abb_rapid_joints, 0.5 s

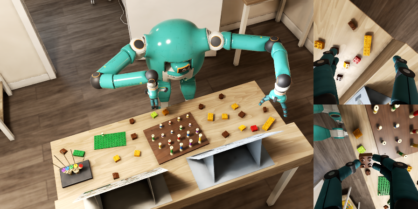R joints 95 71 -53 134 99 -98 85, 365 -169 918, -1 -1 -100, 100 2 -1, 25, tips 0 -20 144, 12 22 145, -12 22 145. L joints 62 93 -30 88 -86 95 60, 483 498 908, 0 1 -100, 70 71 1, 126, tips 0 75 145, 12 -74 147, -12 -74 147. Torso joints 401. Base. Camera 1486 -162 2362, -61 0 -79, 9 99 -6
T_ROB_R: MoveAbsJ [95.0,70.5,-53.3,133.9,98.7,-97.8,84.7], vmax, fine, tool0;
T_ROB_R: g_MoveTo 25.2;
T_ROB_R: Set_thumb [0.0,-20.3,143.6];
T_ROB_R: Set_index [11.5,21.9,145.5];
T_ROB_R: Set_middle [-11.5,22.1,145.3];
T_ROB_L: MoveAbsJ [61.8,93.3,-30.5,88.5,-86.2,94.7,59.8], vmax, fine, tool0;
T_ROB_L: g_MoveTo 126.1;
T_ROB_L: Set_thumb [0.0,75.1,145.4];
T_ROB_L: Set_index [11.5,-74.1,146.5];
T_ROB_L: Set_middle [-11.5,-74.1,146.5];
Set_torso [400.6];
Set_base [0.0,0.0,0.0];

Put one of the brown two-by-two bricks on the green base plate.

T_ROB_R: MoveAbsJ [95.1,70.4,-53.4,133.8,98.8,-97.9,84.8], vmax, fine, tool0;
T_ROB_R: g_MoveTo 10.4;
T_ROB_R: Set_thumb [0.0,7.4,129.8];
T_ROB_R: Set_index [11.5,-1.8,136.5];
T_ROB_R: Set_middle [-11.5,-0.6,136.2];
T_ROB_L: MoveAbsJ [61.7,93.3,-30.4,88.5,-86.1,94.5,59.8], vmax, fine, tool0;
Set_base [0.3,-1.2,-0.6];
